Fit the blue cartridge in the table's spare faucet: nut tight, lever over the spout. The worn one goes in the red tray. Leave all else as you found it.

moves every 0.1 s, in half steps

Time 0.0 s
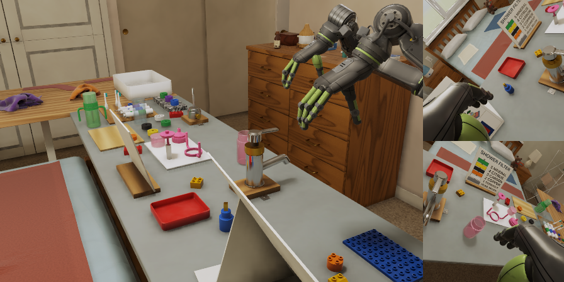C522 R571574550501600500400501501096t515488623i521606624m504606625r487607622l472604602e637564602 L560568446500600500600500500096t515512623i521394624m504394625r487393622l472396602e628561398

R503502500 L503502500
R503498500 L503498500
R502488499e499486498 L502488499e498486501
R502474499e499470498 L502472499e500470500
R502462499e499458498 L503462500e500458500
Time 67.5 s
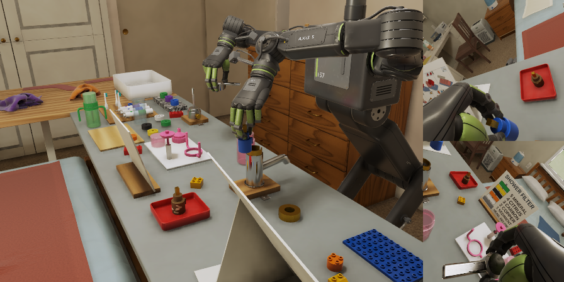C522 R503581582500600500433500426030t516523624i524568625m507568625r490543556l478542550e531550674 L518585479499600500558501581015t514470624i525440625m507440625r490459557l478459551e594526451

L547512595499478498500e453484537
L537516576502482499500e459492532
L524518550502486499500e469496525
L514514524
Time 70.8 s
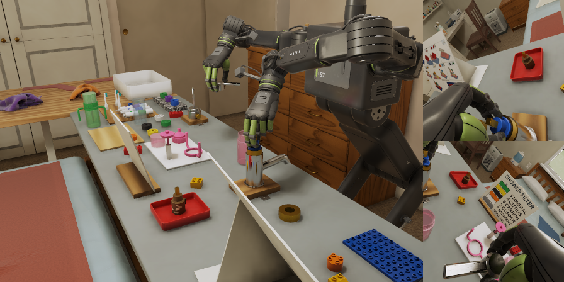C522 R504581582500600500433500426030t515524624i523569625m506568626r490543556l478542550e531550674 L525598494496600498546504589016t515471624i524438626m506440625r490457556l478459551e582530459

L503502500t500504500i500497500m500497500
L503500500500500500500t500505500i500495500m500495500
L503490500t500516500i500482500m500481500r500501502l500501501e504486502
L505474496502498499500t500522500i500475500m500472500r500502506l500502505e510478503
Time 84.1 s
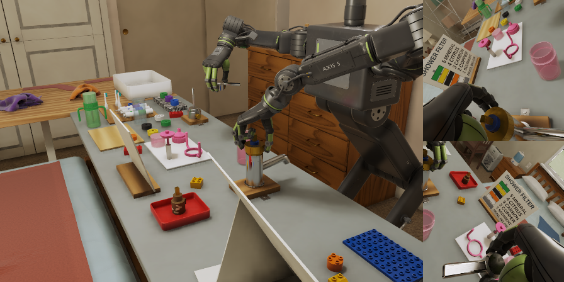C522 R503581582500600500433500426030t516523624i524568625m506568625r490543556l478542550e531550674 L525601494500600500587500451057t515489624i524417625m506417625r490460566l479461559e605524447

L503502500500452500500e495460519
L503502500500450500500e497494505
L501502502500442500500e495524491
L500502500498436501500e489544486
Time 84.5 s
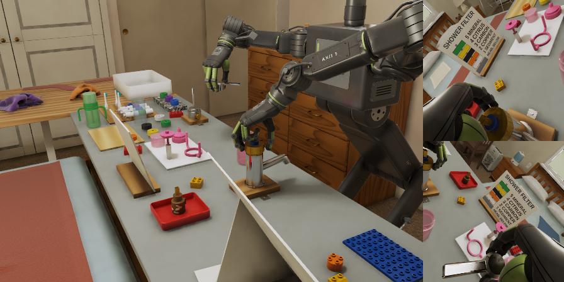C522 R503581582500600500433500426030t516523624i524568625m506568625r490543556l478542550e531550674 L525601494500600500599500489057t515489624i524417625m506417625r490460566l479461560e605522448

L499500498500434503500e480552488
L500500497500420500500e460540504
L502500499500402500500
Rt501527491i497486495 L501502502498390501500
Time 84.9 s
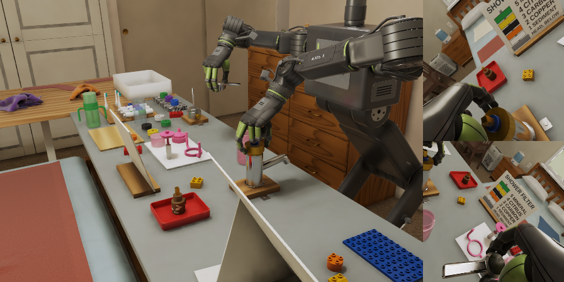C522 R504581582500600500433500426030t516523624i524568625m506568625r490543556l478542550e531550674 L525601494500600501586500551057t515489624i524417625m506417625r490460566l479461560e596530449

L500500503498384501500e405486567
L501502502499382498500e410484576
L503502500499384498500e421492575
L504502499499384498500e434502568
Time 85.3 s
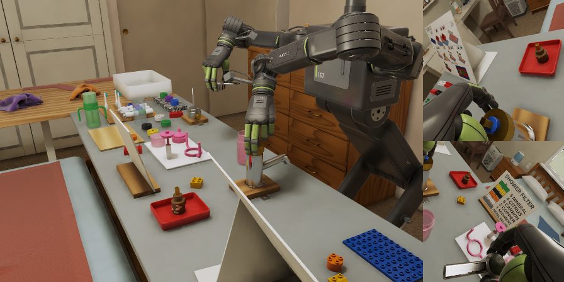C522 R503581582500600500433500426030t515523624i523568625m506568625r490543556l478542550e531550674 L525601494499600500515500599057t515489624i524417625m506417625r490460566l479461560e578528463

L504502499499382498500e446486571
L503502500500392500500e458482563
L501500502498408501500
L504500499500438500500
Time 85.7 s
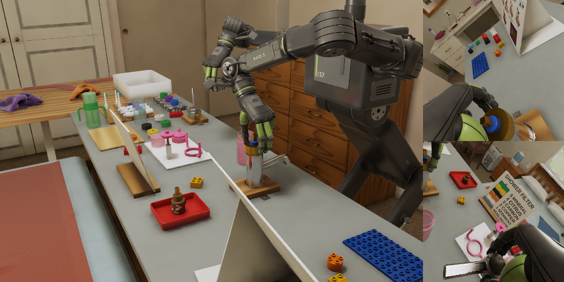C522 R503581582500600500433500426030t515523624i523568625m506568625r490543556l478542550e531550674 L525601494500600500443500582057t515489624i524417625m506417625r490460566l479461560e568527475

L503502498500474500500
hold
hold
Lt500499500i500501500m500501500
Lt500495500i500505500m500505500
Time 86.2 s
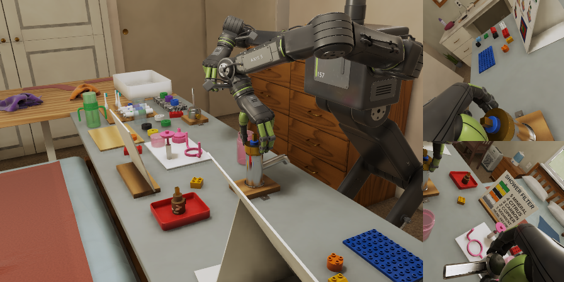C522 R503581582500600500433500426030t515523624i523568625m506568625r490543556l478542550e531550674 L525601494500600500439500579056t515489624i524418625m506418625r490460566l479461560e567529476

L504502499
Lt500495500i500505500m500505500
Lt500501500i500505500m500505500
Lt501500500i500501500m500501500
Lt501487498i499505499m500506498r500500499l500500499
Lt502474495i499510498m500510496r500500497l501500497
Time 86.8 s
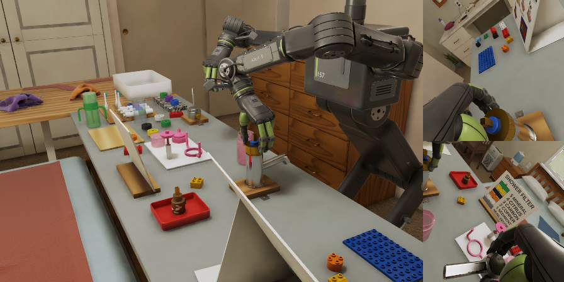C522 R503581582500600500433500426030t515523624i523568625m506568625r490543556l478542550e531550674 L525601494500600500439500579049t515487624i524423625m506423625r490460566l479461560e568529476

Lt502466492i499515497m500514495
L502500499500520500500t502468493r500500497
L503500498500554500500t502468492i498516497m500516496r500500497l501500497e514480492
L503500498500586500500
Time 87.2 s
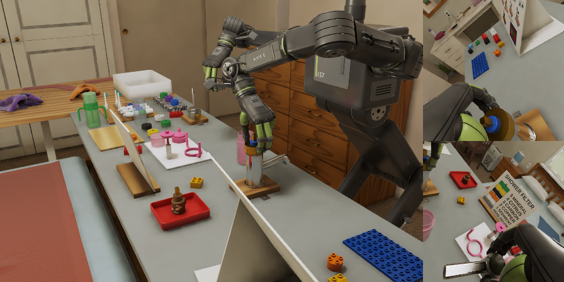C522 R503581582500600500433500426030t515523624i523568625m506568625r490543556l478542550e531550674 L525601494500600500455500589046t515484624i524424625m506424625r491460562l479461556e569527475

L503502498500606500500r500500497e538468467
L502502499502614499500r500500497l500500498
L502502499502616499500e561478444
L502502499500618500500
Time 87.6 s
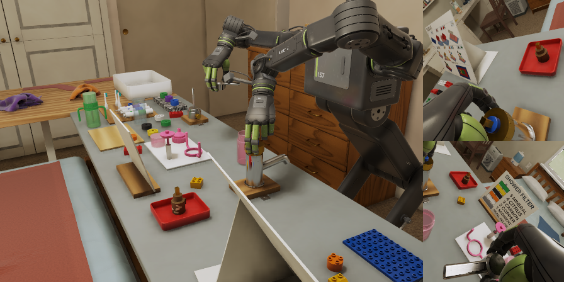C522 R503581582500600500433500426030t515523624i523568625m506568625r490543556l478542550e531550674 L525601494500600500536500593046t515484624i524424625m506424625r491460559l479461553e579521465

L502502499500618500500r499499498l500499499e582498430
L503502498500614500500
L504502499500610500500e585512440
L503502498502598499500r500499499l500499499
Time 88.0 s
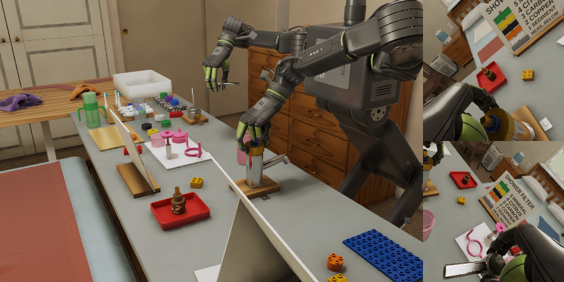C522 R503581582500600500433500426030t515523624i523568625m506568625r490543556l478542550e531550674 L525601494500600499595500532045t516484624i524423625m506423625r490460557l479460552e597523451

L502502499503578500500
L504504499502564499500e531490491
L504504499502560499500t501468492r500498499l500499499
L503504500502558499500
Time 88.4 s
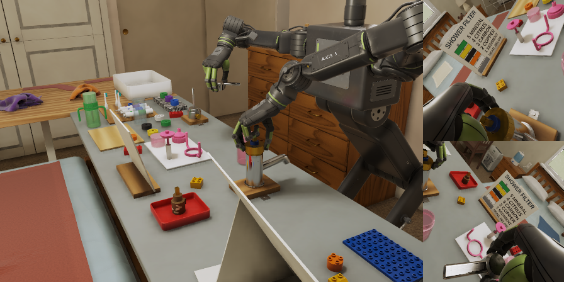C522 R503581582500600500433500426030t515523624i523568625m506568625r490543556l478542550e531550674 L525601494500600500598500479045t515484624i524423625m506423625r490459556l478459551e605522448

L503502500502554499500e509536483
L502502499500554500500e507568474
L503502500500556500500e506576475
L503502500500560500500e495578484
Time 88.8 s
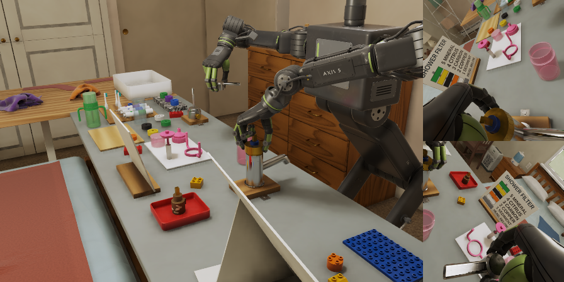C522 R504581582500600500433500426030t515523624i523568625m506568625r490543556l478542550e531550674 L525601494499600500581501441045t514484624i524424625m506423625r490457556l478458551e607534443

L503502500500572500500e481588492
L503502500500584500500e462588504
L503502500500598500500
L503502500500610500500
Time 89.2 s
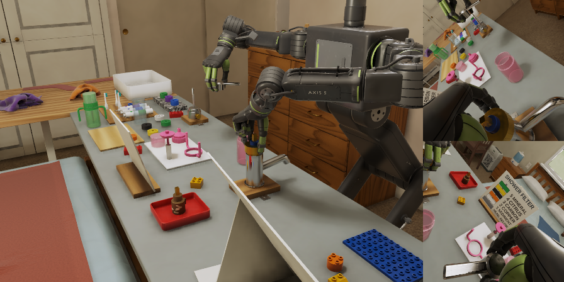C522 R503581582499600500433500426030t515523624i523568625m506568625r490543556l478542550e531550674 L525601494500600500532500405045t514484624i524424625m506423625r490457556l478458551e599551444

L503502500500616500500
L503502500500618500500e406500562
L503502500498620501500
L503502500498620501500e416486574
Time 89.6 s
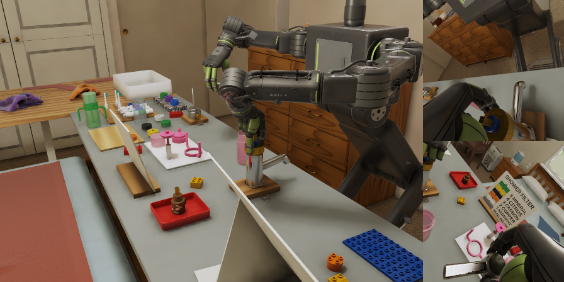C522 R503581582500600500433500426030t515523624i523568625m506568625r490543556l478542550e531550674 L525601494499600501447500415045t514484624i524424625m506423625r490457556l478458551e580553456

L503502500497612500500e429466571
L503500500497596500500e449444561
L502500499497568500500e469448545
L502500499497532500500
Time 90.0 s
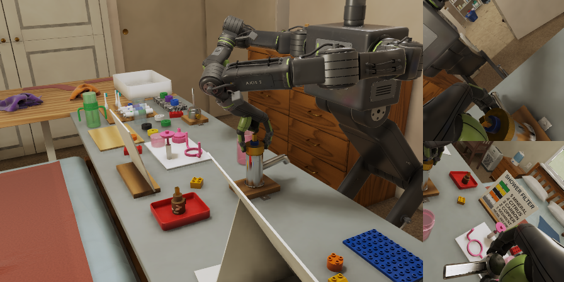C522 R503581582500600500433500426030t515523624i523568625m506568625r490543556l478542550e531550674 L525601494500600501405500469045t515484624i524424625m507424625r490457556l478458551e569544468

hold
hold
L502500499498498501500t501475495i499512498m499512497
L502500499498496501500t500492499i500504499m500504499
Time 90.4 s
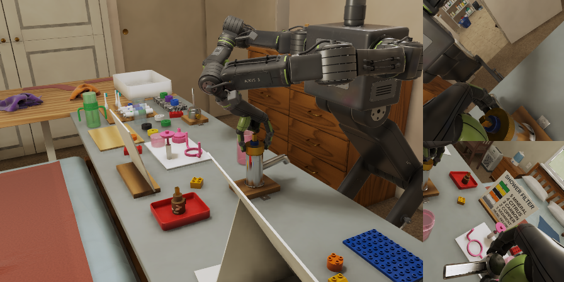C522 R503581582500600500433500426030t515523624i523568625m506568625r490543556l478542550e531550674 L525601494500600500404500472046t515484624i524424625m506424625r490457556l478458551e568544469

L502500499498492501500t500501500i500499500m500499500
L502502499500482500500t500503500i500497500m500497500
L503502498500458500500t500505500i499495500m500496500
L503502498498430501500t500505500i499494500m500495500r500500503l500501504e528498465
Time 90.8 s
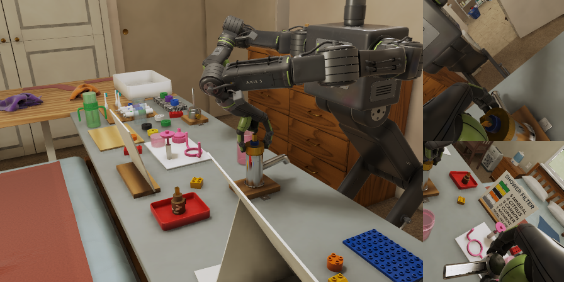C522 R503581582500600500433500426030t515523624i523568625m506568625r490543556l478542550e531550674 L525601494500600500410500456052t515487624i524420625m506420626r490457556l478458551e570544467

L503502498498406501500t500503500i499495500r500501504l500501503
L504500499501390502500t500501500i500499500m500499500r500502507l501502506e569494433
L504502499501384502500t500499500i500501500r500501504l500501503
L504500499500384500500r499500504l500500503e587486436
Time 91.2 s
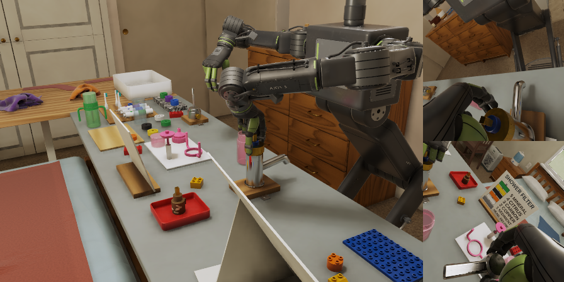C522 R503581582500600500433500426030t515523624i523568625m506568625r490543556l478542550e531550674 L525601494500600499467499406058t515490624i523417625m506417626r490459562l478460556e583543454

L504502499500384500500r500500502l500500502
L503502500500386503500t500499500r500500502e586466457
L503502500500398503500r500500502
L503500500501412502500r500500502l501500501
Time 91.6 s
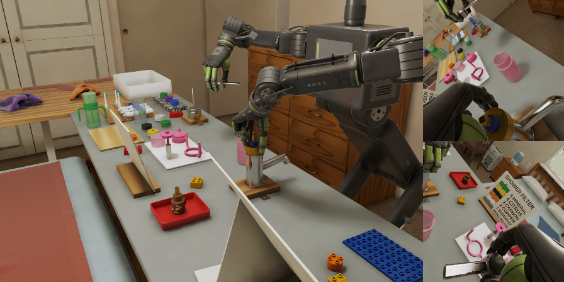C522 R504581582500600500433500426030t515523624i523568625m506568625r490543556l478542550e531550674 L525601494500600499548499412057t515489625i523417625m506418626r490459564l478460558e601537445

L503502500501422502500r500501501e531440504
L502500499501434502500r500501501
L503500500498446501500l500501501
L503502500499452498500e495440527
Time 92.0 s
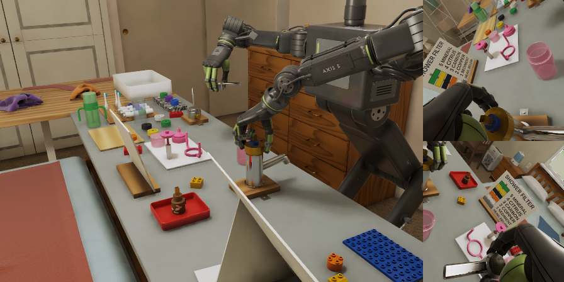C522 R504581582500600500433500426030t515523624i523568625m506568625r490543556l478542550e531550674 L525601494500600500584500446057t515489625i523417625m506418626r490460566l479461559e605523447

Rt501527491i499487496 L503502500500454500500e495462519
L503502500500452500500e498490507
L503502500500444500500e497518492
L502502499500438500500e493540485
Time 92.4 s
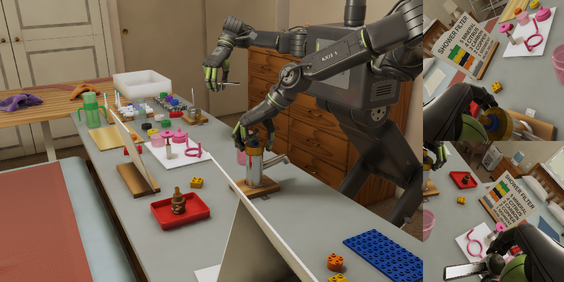C522 R503581582500600500433500426030t514523624i524568625m506568625r490543556l478542550e531550674 L526602494501600500598499481057t515489624i523417625m506418626r490460566l478461560e604521449

L499498498500434503500e484548487
L500500500498424501500e465548497
L500500500500406500500
L500502500500392500500
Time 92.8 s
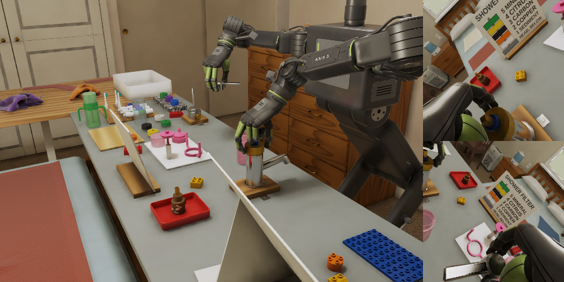C522 R504581582499600500433500426030t514523624i524568625m506568625r490543556l478542550e531550674 L525601494500600501592499538057t515489624i523417625m506418626r490460566l478461560e597529449

L501502502498384501500e407488563
L501502502498382501500e409486575
L503500500499384498500e420490576
L504502499499384498500
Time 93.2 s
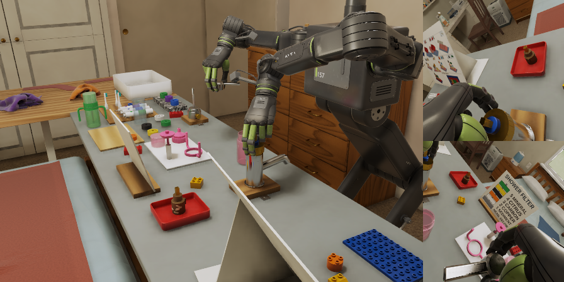C522 R503581582500600500433500426030t514523624i524568625m506568625r490543556l478542550e531550674 L525601494499600500530500595057t515489624i523417625m506418626r490460566l478461560e578528463

Rt503527492 L506502501499382498500e444500565
L503502500499390498500e456496558
L501500502500404500500
L504502499500430500500e481506525
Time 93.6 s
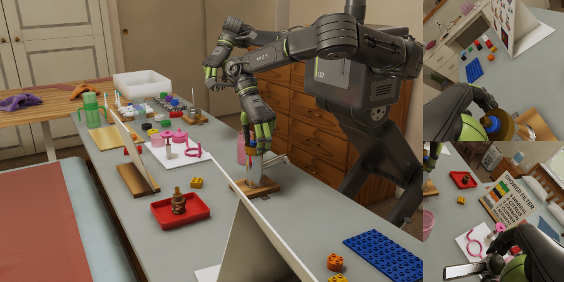C522 R503581582500600500433500426030t514523624i524568625m506568625r490543556l478542550e531550674 L525601494500600500451500587057t515489624i523417625m506418626r490460566l478461560e568530474

L503502498500468500500
hold
L504502499500500500500
hold
hold
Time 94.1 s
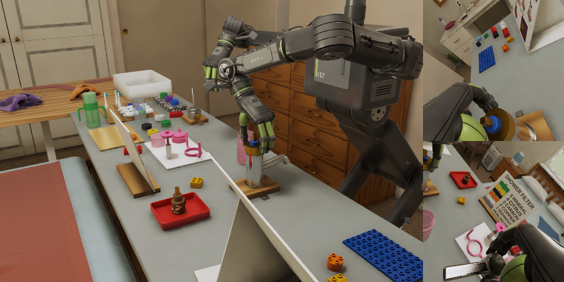C522 R503581582500600500433500426030t514523624i524568625m506568625r490543556l478542550e531550674 L525601494500600500438500579057t515489624i523417625m506418626r490460566l478461560e567529476

L502502499
Rt504528491 Lt500495500i500505500m500505500
hold
Lt500495500i500505500m500505500
Lt500501500i500505500m500506500
Lt500500499i500501500m500501500
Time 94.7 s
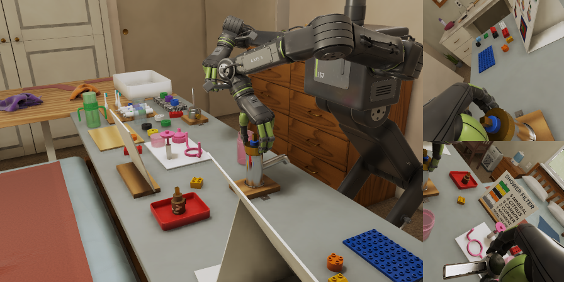C522 R503581582500600500433500426030t515523624i524568625m506568625r490543556l478542550e531550674 L525601494500600500439500579049t515487625i523422625m506422626r490460566l478461560e567529476

Lt500489498i500505499m500505498r500500499l500499499
Lt502475496i499509499m500510497r500500497l501500497
Lt503467492i499514497m499515495
L502500499500504500500r500500497l501499497
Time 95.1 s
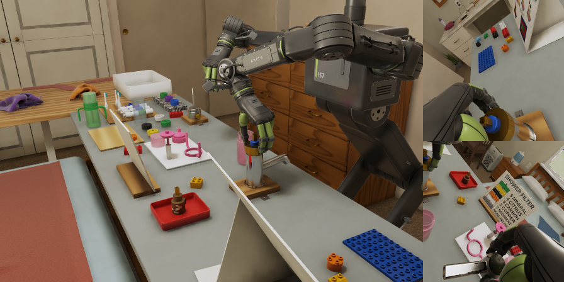C522 R503581582500600500433500426030t515523624i524568625m506568625r490543556l478542550e531550674 L525601494500600500439500579046t515484624i524423625m506423625r490460564l479461557e567529476

L503500498500530500500t503468492i499517497m499517495r500500497l501499497
L503500498501564502500m500517495r500500497
L503502498501592502500r500500497l500500498e530470474
L502502496500610500500r500500497l500500498
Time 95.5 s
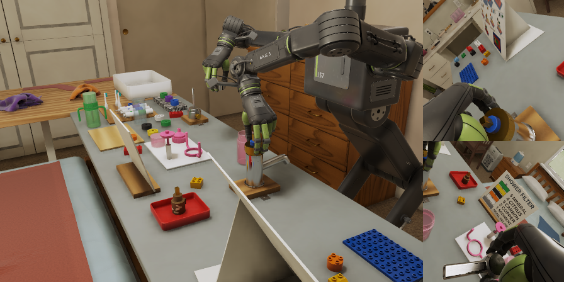C522 R503581582500600500433500426030t515523624i524568625m506568625r490543556l478542550e531550674 L525601494499600500478500597045t515484624i524424625m506424625r490460560l479460554e571526472

L500502497500616500500e552472453
L502502499500616500500i498516497m500515496r500499498l500499498
L502502499500618500500e573492435
L502502499500618500500
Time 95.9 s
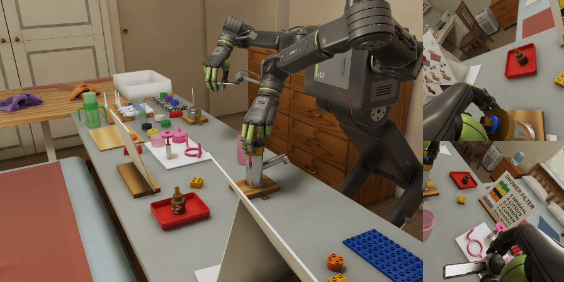C522 R503581582500600500433500426030t515523624i524568625m506568625r490543556l478542550e531550674 L525601494500600500562500579045t515484624i524424625m506424625r490459558l479459552e585522460

L503502500500614500500r499499499l500499499e587510436
L503502500502608499500
L503502500502592499500e566512461
L503504500500574500500m500516495r500499499e542500479
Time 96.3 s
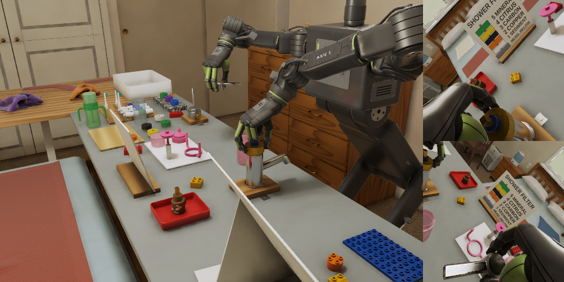C522 R503581582500600500433500426030t515523624i524568625m506568625r490543556l478542550e531550674 L525601494500600500599500511045t516484624i524423625m506424625r490459557l478458551e601525448

L503504500502564499500e525486496
L504504499502560499500
L503504500502556499500e511518489
L503502500502554499500e507550479
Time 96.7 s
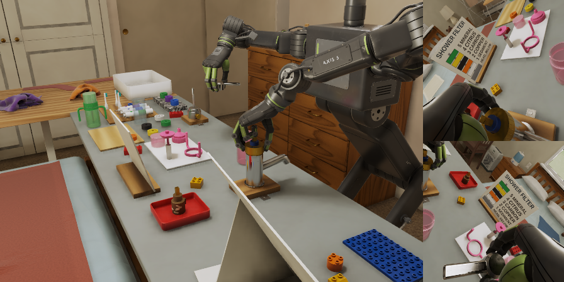C522 R503581582500600500433500426030t515523624i524568625m506568625r490543556l478542550e531550674 L525601494499600499594501465045t515484624i524424625m506424625r490458556l478458551e606525446

L504502502502556499500e504570476
L504502502502556499500e498576481
L504502502502562499500e490580487
L504502502500576500500e475588497
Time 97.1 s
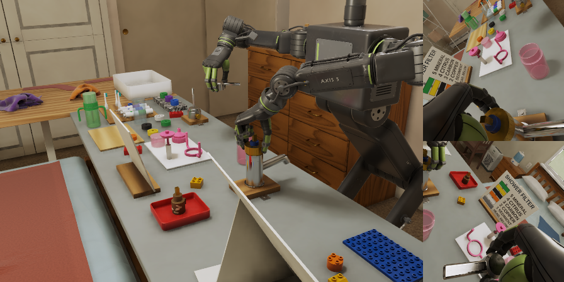C522 R503581582500600500433500426030t515523624i524568625m506568625r490543556l478542550e531550674 L525601494500600500570501429045t515484624i524424625m506424625r490458556l478458551e606541442

L504502502500588500500e455582510
L504502502499600498500
L504502502499610498500
L503502500500616500500
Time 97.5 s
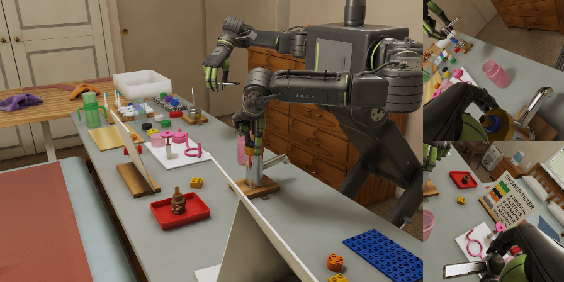C522 R503581582500600500433500426030t515523624i524568625m506568625r490543556l478542550e531550674 L525602494500600500505500400045t515484624i524424625m506424625r490458556l478458551e593554447

L503502500500620500500e404492566
L504502499500620500500
L504502499498618501500e420478573
L503502500497606500500e438458567
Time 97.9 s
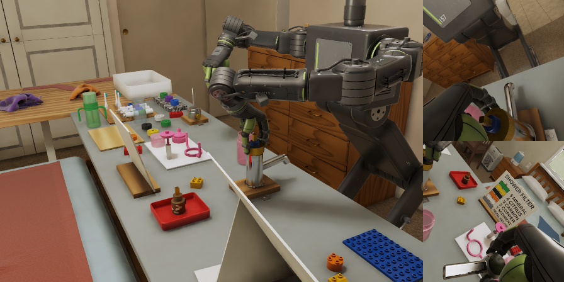C522 R503581582500600500433500426030t515523624i524568625m506568625r490543556l478542550e531550674 L525602494499600501425500434045t515484624i524424625m506424625r490458556l478458551e574552461

L502502499497590500500e456442558
L503500498499556498500
L503500498500522500500e491480515
hold
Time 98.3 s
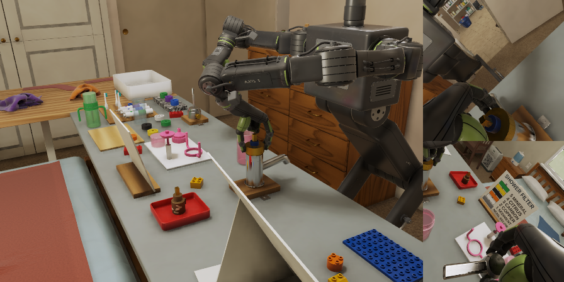C522 R503581582500600500433500426030t515523624i524568625m506568625r490543556l478542550e531550674 L525602494500600501404500472045t516484624i524424625m506424625r490458556l478458551e568544469

L503500498498500501500
Lt501472493i498514497m500513496r500499499
Lt500488498i499506499m500506498
L503500498500496500500t500501500i500499500m500499500r500501500
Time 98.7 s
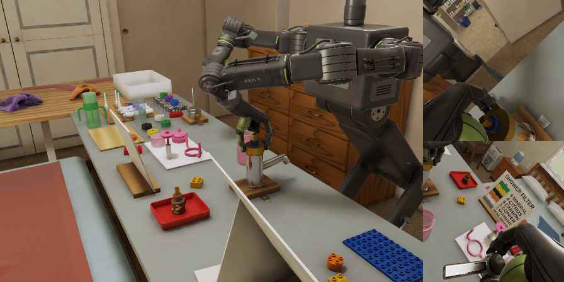C522 R503581582500600500433500426030t515523624i524568625m506568625r490543556l478542550e531550674 L525602494500600500404500472046t516485624i524423625m506424625r490457556l478458551e568543469

L503502498500492500500t500503500i500497500m500497500r500501500
L503502498500486500500t501504500i500495500m500496500
L502502499500464500500t501505500i500494500m500494500r500501502l500501503
L502502499500436500500t500503500i500497500m500496500r500501506
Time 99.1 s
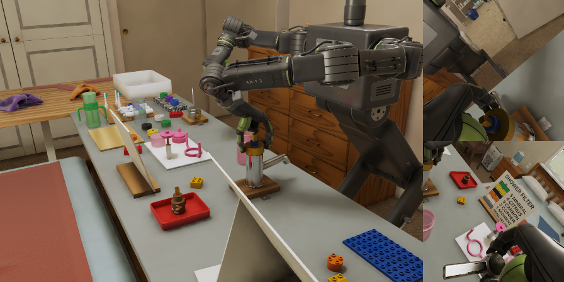C522 R503581582500600500433500426030t515523624i524568625m506568625r490543556l478542550e531550674 L525602494500600500409500458055t516489624i524418625m506420625r490459557l478459552e570544467

L503502498498410501500t499501500r500501505l501502506e543498451
L504502499500394503500t499499500
L504500499501386502500r500500502l500500503e578492431
L504500499501384502500t500499500r500500502l500500502
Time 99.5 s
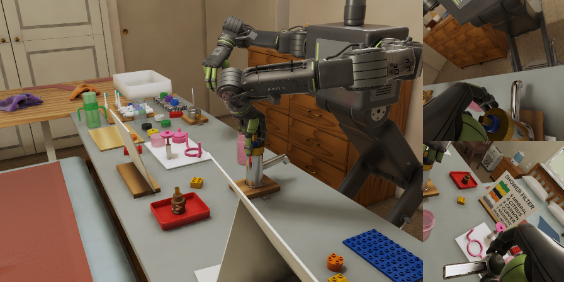C522 R503581582500600500433500426030t515523624i524568625m506568625r490543556l478542550e531550674 L525602494500600499463499407057t515490624i524417625m506417625r490460562l479460557e582544455

L503500500500382500500t500499500r500500502l500500502e592478442
L503500500500384500500r500500502
L503500500501396502500r500500502e573462470
L503502500500410503500r500500502
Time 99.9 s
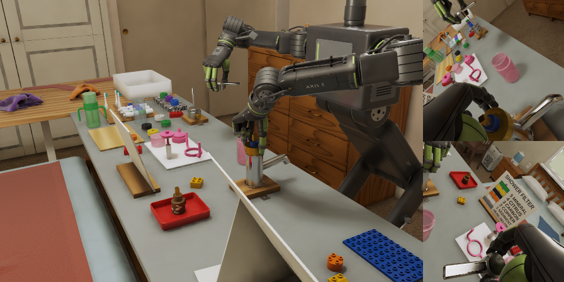C522 R504581582500600500433500426030t515523624i524568625m506568625r490543556l478542550e531550674 L525602494501600500545499411057t515489624i524417625m506417625r490460564l478461559e600538445

L503502500500420503500
L503500500501432502500e520432512
L501500502501446502500
L501502502500452500500
